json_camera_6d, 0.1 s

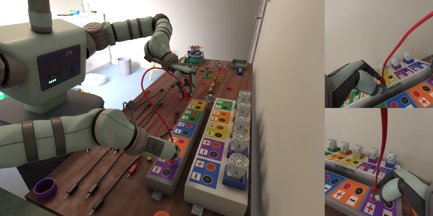R 24 124 509, 27 43 86, 90 21 -39, 2, tips 13 30 105, 14 49 107, 5 38 53. L 80 -45 619, 9 100 -3, -91 9 40, 2, tips 13 -29 104, 14 -49 106, 5 -38 53. Base. Camera 437, -1 -86 -51
{"right": {"position": [0.024, 0.124, 0.509], "rotation": [0.349, -0.879, 0.323, 0.897, 0.214, -0.387], "gripper": 0.002, "thumb": [0.013, 0.030, 0.105], "index": [0.014, 0.049, 0.107], "middle": [0.005, 0.038, 0.053]}, "left": {"position": [0.080, -0.045, 0.619], "rotation": [-0.401, 0.011, -0.916, -0.912, 0.093, 0.400], "gripper": 0.002, "thumb": [0.013, -0.029, 0.104], "index": [0.014, -0.049, 0.106], "middle": [0.005, -0.038, 0.053]}, "base": [0.000, 0.000, 0.000]}

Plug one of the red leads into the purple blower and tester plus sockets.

{"right": {"position": [0.024, 0.126, 0.510], "rotation": [0.400, -0.866, 0.300, 0.864, 0.247, -0.439], "gripper": 0.000, "thumb": [0.014, 0.041, 0.101], "index": [0.015, 0.038, 0.103], "middle": [0.005, 0.038, 0.053]}, "left": {"position": [0.102, -0.023, 0.582], "rotation": [-0.366, -0.028, -0.930, -0.930, 0.024, 0.366], "gripper": 0.000, "thumb": [0.015, -0.042, 0.100], "index": [0.015, -0.037, 0.102], "middle": [0.005, -0.038, 0.053]}, "base": [0.000, 0.000, 0.000]}
